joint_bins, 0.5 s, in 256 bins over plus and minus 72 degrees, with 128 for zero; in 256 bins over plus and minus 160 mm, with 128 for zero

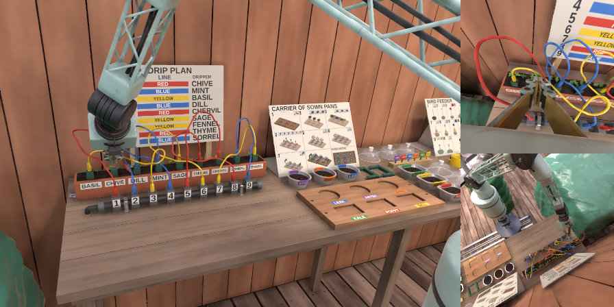R joints 50 57 93 -107 28 139, 571 -894 152, 1 -72 -69, -100 -1 -1, 0. Torso joints 266. Base. Camera 593 164 602, -35 -85 -38, -93 36 6

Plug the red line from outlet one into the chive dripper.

128 128 128 128 128 128 35 128 128 128 128
